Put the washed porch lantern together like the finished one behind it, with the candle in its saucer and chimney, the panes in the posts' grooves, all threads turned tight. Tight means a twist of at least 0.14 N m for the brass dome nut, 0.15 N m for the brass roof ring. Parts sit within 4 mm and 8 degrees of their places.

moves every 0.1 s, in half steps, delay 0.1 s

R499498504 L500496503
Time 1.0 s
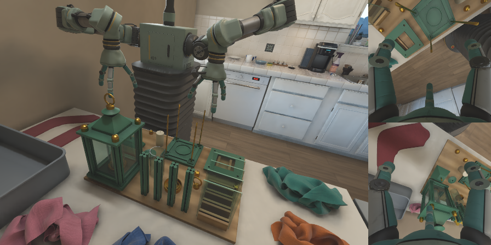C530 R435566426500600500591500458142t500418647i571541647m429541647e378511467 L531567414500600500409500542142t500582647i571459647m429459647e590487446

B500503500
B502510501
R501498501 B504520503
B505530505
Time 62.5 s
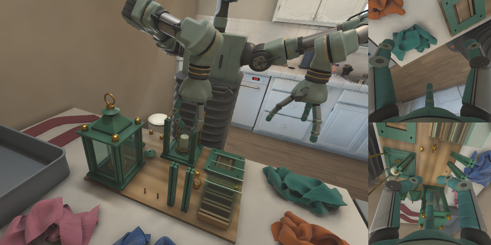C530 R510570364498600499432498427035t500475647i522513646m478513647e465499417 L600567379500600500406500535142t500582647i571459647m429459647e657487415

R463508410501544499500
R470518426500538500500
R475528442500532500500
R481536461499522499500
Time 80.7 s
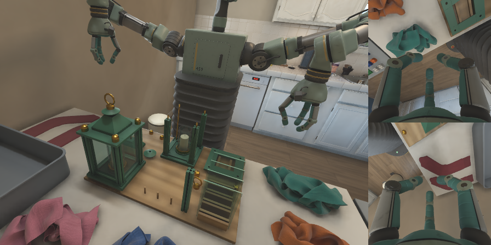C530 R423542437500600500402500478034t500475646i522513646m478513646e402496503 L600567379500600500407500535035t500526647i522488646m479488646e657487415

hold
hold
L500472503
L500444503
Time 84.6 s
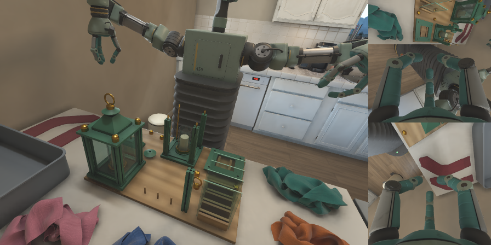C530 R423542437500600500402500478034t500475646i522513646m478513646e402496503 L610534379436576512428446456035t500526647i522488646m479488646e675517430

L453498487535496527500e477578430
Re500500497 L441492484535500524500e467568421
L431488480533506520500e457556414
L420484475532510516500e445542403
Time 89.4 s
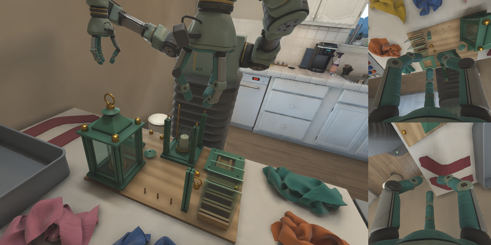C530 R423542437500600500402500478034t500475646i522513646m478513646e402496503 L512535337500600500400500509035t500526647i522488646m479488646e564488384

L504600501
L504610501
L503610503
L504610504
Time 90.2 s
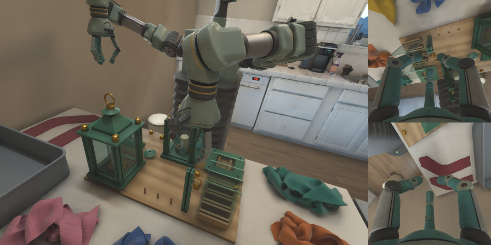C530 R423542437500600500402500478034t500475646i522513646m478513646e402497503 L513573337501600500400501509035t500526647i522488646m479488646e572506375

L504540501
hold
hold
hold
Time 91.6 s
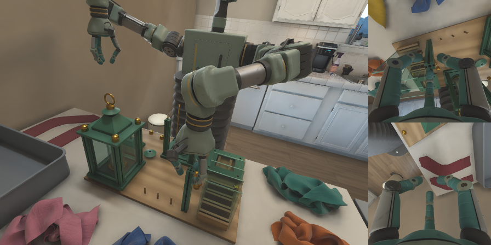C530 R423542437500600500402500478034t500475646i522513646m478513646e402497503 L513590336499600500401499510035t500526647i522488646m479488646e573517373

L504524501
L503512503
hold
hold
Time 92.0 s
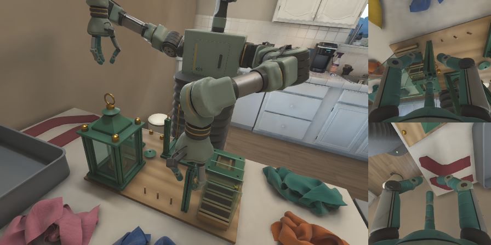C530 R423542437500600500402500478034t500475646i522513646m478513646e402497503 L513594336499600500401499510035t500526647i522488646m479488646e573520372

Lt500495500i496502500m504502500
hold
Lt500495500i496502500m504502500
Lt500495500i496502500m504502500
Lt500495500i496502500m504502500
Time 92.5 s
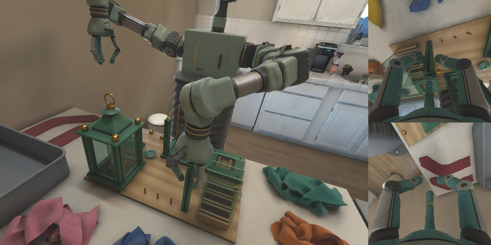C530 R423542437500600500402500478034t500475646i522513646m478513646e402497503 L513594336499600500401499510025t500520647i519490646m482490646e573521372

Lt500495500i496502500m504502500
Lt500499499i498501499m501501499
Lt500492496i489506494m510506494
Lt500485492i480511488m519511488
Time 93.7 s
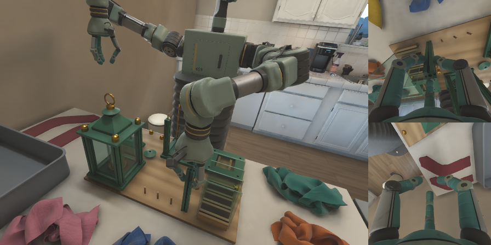C530 R423542437500600500402500478034t500475646i522513646m478513646e402497503 L513594336499600500401499510017t500516646i515491646m485492645e573520372

hold
L503474503
L503448503
L502422507
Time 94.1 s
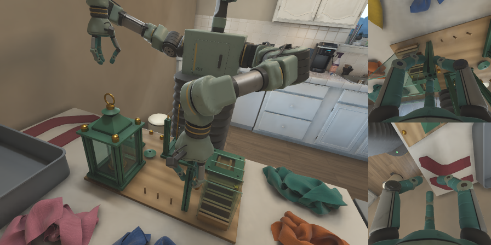C530 R423542437500600500402500478034t500475646i522513646m478513646e402497503 L513592336499600500401499510017t500516646i515491646m485492645e573520372

L502410515
L499410537m524510486
L496416561
L492428585
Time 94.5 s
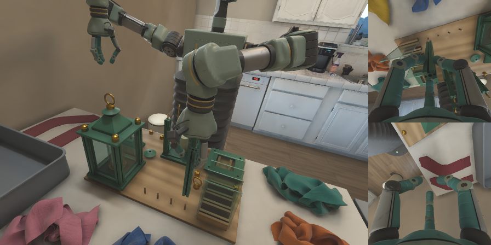C530 R423542437500600500402500478034t500475646i522513646m478513646e402497503 L512577340499600500401499510017t500515646i516491646m485492645e574510373

L490434602
L489440609
L489440612
L491440611
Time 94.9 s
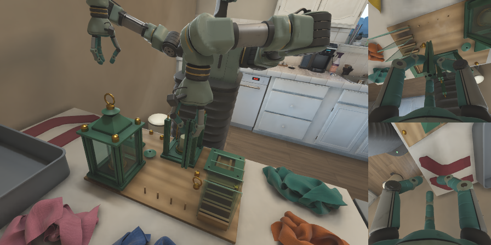C530 R423542437500600500402500478034t500475646i522513646m478513646e402497503 L510566358499600499401499510017t500515646i516491646m485492645e578501375

L491440611501500499500
L489440609
L488440611
L488442611
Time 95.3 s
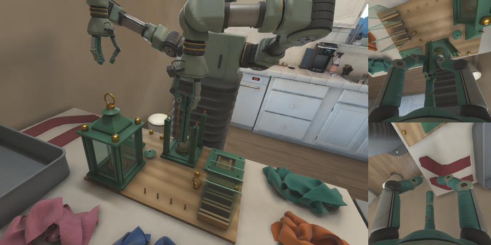C530 R423542437500600500402500478034t500475646i522513646m478513646e402496503 L508555378500600499401500510017t500515646i516491646m485492645e579493378

L488442611
L489440609
L489440609
L491440611
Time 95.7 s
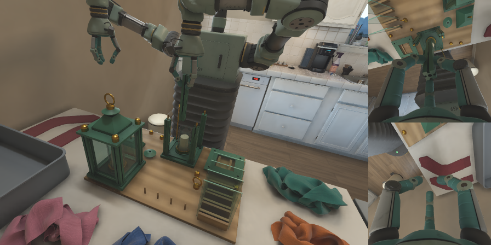C530 R423542437500600500402500478034t500475646i522513646m478513646e402496503 L505543400500600499401500510017t500515646i516491646m485492645e573483384

L491444611
L490460605500498500500i477512485m524509486
L491482595
L494512565
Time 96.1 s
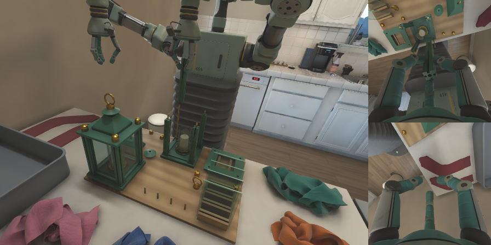C530 R423542437500600500402500478034t500475646i522513646m478513646e402496503 L503536419500600499400500510017t500515646i516491646m486491645e566477390

L499530534
L502530510
hold
hold
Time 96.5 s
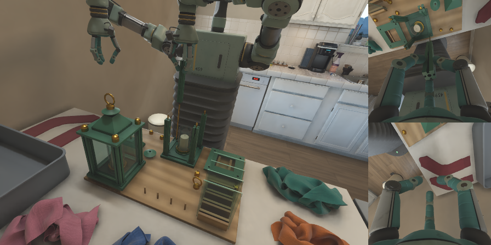C530 R423542437500600500402500478034t500475646i522513646m478513646e402496503 L502541423500600500400500510017t500515645i516491646m486491645e563479389

hold
hold
hold
hold
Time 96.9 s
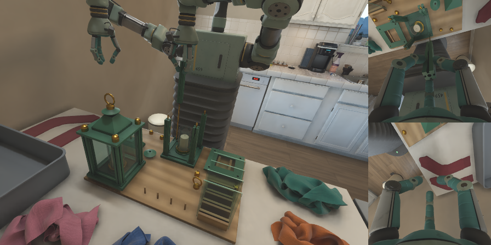C530 R423542437500600500402500478034t500475646i522513646m478513646e402496503 L502541424500600500400500510017t500515645i516491646m486491645e563479389

L503498500
hold
L503498500t500484492i476512485
hold
hold
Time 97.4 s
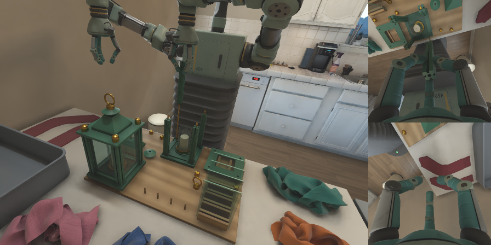C530 R423542437500600500402500478034t500475646i522513646m478513646e402496503 L502541423500600500400500510017t500515646i516491646m486491645e563479389

L503502503500504500500
L503506503500508500500
L503510503
L503510503500504500500
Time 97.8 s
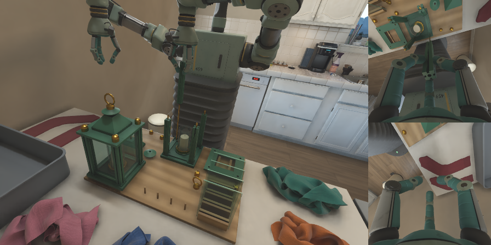C530 R423542437500600500402500478034t500475646i522513646m478513646e402496503 L502542423500600500401500512017t500515646i516491646m486491646e563480389

L503512503
L503510503
L503506503
hold
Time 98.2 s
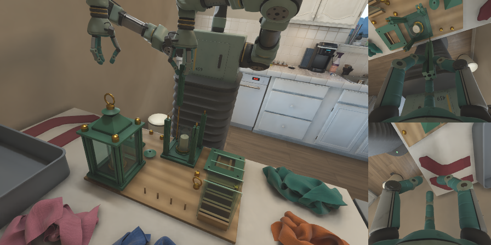C530 R423542437500600500402500478034t500475646i522513646m478513646e402496503 L502544423500600500401500513017t500515646i516491646m486491646e562481388

hold
hold
L504520501
L504544501
L504572501i475512485m524509486
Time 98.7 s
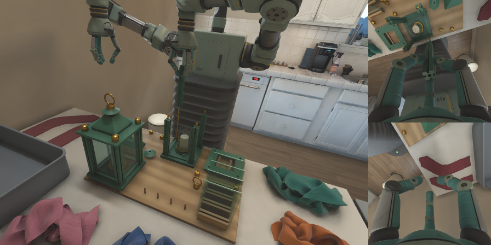C530 R423542437500600500402500478034t500475646i522513646m478513646e402496503 L502547424500600500401500513017t500515646i516491646m486491646e561484387

L503586500
L503596500
L504598501
L503600503
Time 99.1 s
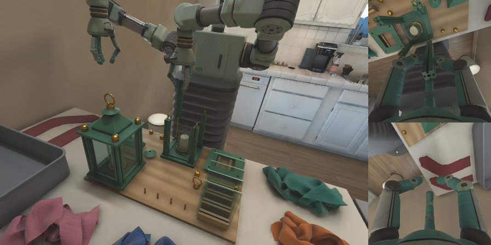C530 R423542437500600500402500478034t500475646i522513646m478513646e402496503 L502561423500600500401500513017t500515646i516490646m486491646e559491384

L503598503
L503594503
L504584501
L504562501
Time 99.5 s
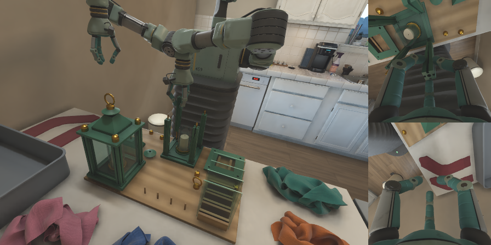C530 R423542437500600500402500478034t500475646i522513646m478513646e402496503 L502579423501600500401501513017t500515646i516490646m486491646e555503381

L504540501
L504526501
L504520501
hold
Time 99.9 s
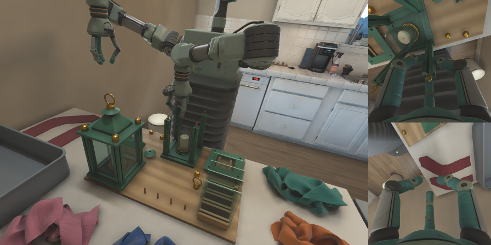C530 R423542437500600500402500478034t500475646i522513646m478513646e402496503 L502590423500600500401500513017t500515646i516490646m486491646e553510380

Lt500485492i474512484
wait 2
L503500500t500492496i487506493m513505494
Lt500500501i500501500m501500500
Lt500502500i501499500m499499500
Lt500503500i502499500m498499500
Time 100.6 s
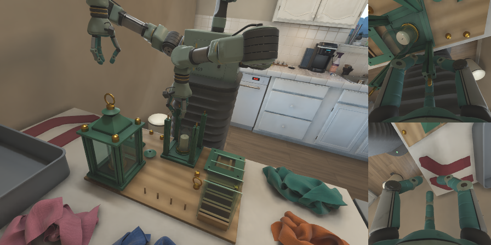C530 R423542437500600500402500478034t500475646i522513646m478513646e402496503 L502591423500600500401500513020t500516646i517490646m485490646e553511380

Lt500503499i502498500m497498500
Lt500507500i505497500m495497500
L503498503i504498500m495497500
Li502499500m497499500
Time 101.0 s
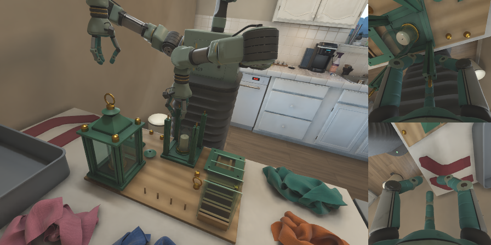C530 R423542437500600500402500478034t500475646i522513646m478513646e402496503 L502591423500600500401500513030t500522646i521488646m481488646e553511380

Lt500502500
hold
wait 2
L501474501
L501448501
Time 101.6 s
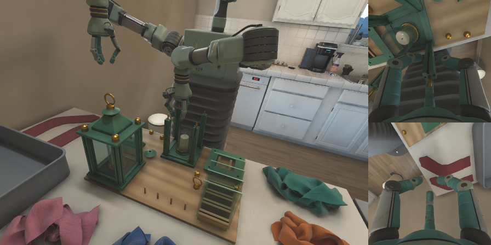C530 R423542437500600500402500478034t500475646i522513646m478513646e402496503 L502591423500600500401500513034t500525646i522487646m479487646e553511380

L503420500
L506410500500502500500t500497500i497502500m502502500
L512410487500508500500t500496500i496503500m503502500
L523422469500518500500
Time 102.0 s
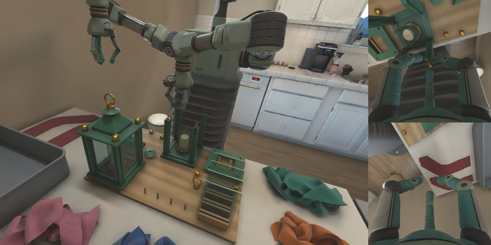C530 R423542437500600500402500478034t500475646i522513646m478513646e402496503 L502575423500600500401500515030t500522646i520488647m480489646e556500381

L540450439501542499500t500499500i498502499
L554476417501568499500t500493497i490506495m509505496
L565496399501582499500t500499500i497502499m502501499
L569502395500586500500t500493497i491505496m509505496
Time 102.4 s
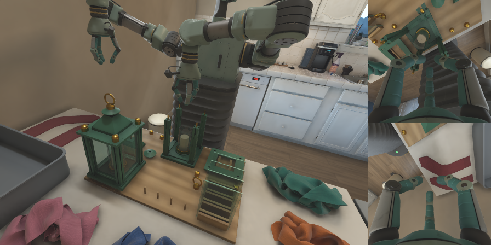C530 R423542437500600500402500478034t500475646i522513646m478513646e402496503 L509569411501600500409501542018t500518645i514492644m485491644e567495380

L570504394500584500500t500503502i504497503m497498503
L569504395500584500500t500498500i498501500m503501500
L569504395500584500500t500504502i506496503m495497503
L569504395500584500500
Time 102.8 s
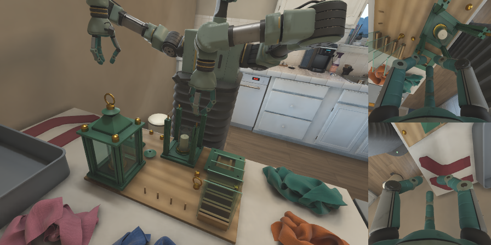C530 R423542437500600500402500478034t500475646i522513646m478513646e402496503 L521570392500600500443500582016t500517645i513493645m487492645e586495377

L569504395500584500500
L569504395500584500500i502499501
L569504395499584501500
L566506398497584500500
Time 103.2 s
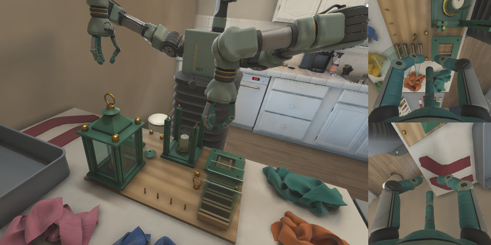C530 R423542437500600500402500478034t500475646i522513646m478513646e402497503 L533571372500600501491499600024t500520646i517490647m483490647e600496377

L557518414499572499500
L545534433499556499500
L528548461500532500500
L515550481
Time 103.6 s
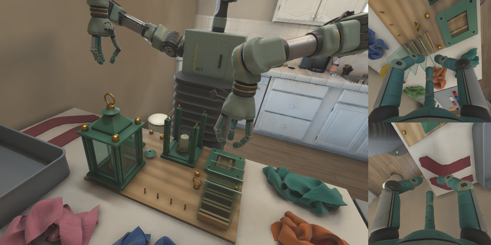C530 R423542437500600500402500478034t500475646i522513646m478513646e402497503 L543577356500600500534500594024t500520646i517490647m483490647e608500377

L505534494
L503514500
hold
L502498504
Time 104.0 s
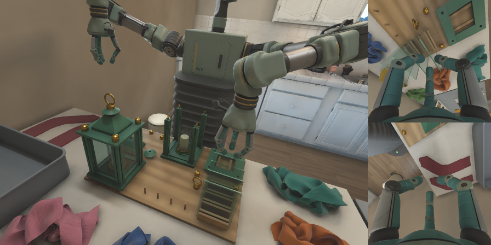C530 R423542437500600500402500478034t500475646i522513646m478513646e402497503 L543582355500600500535500594024t500520646i517490647m483490647e608503376

hold
L501500501
L503508500501502499500
L503518500504502498500
L504530501
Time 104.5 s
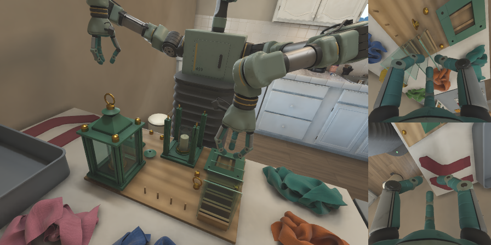C530 R423542437500600500402500478034t500475646i522513646m478513646e402497503 L543582355500600500535500594024t500520646i517490647m483490647e608503376

L504538501
L504536501
L503528503
L501514501
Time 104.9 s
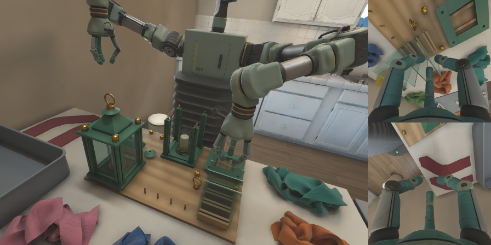C530 R423542437500600500402500478034t500475646i522513646m478513646e402497503 L544589355501600502536498593024t500520646i517490647m483490647e607508374

hold
L501498501
Lt500497500i496502500m504502500
Lt500496500i495503500m504503500
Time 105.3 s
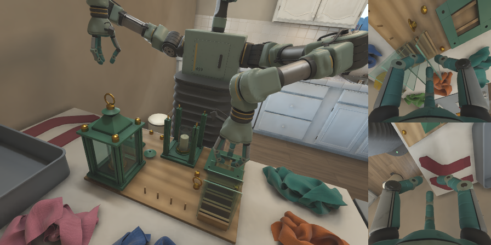C530 R423542437500600500402500478034t500475646i522513646m478513646e402497503 L543591355501600502536498593023t500519646i517490647m483490647e607508374

Lt500496501m504503500
Lt500496501i495503500m505503500
Lt500495500i495503500m505503500
Lt500494500i495503500m505503500
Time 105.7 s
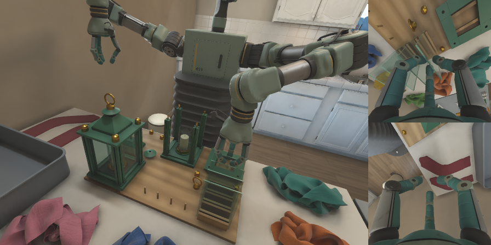C530 R423542437500600500402500478034t500475646i522513646m478513646e402497503 L543591355501600502536498593012t500515647i512493647m488493647e607508374

Lt500494500i495503500m505503500
Lt500499500i495503500m505503500
Lt500495497i494504496m506504496
Lt500486492i485510489m515509489
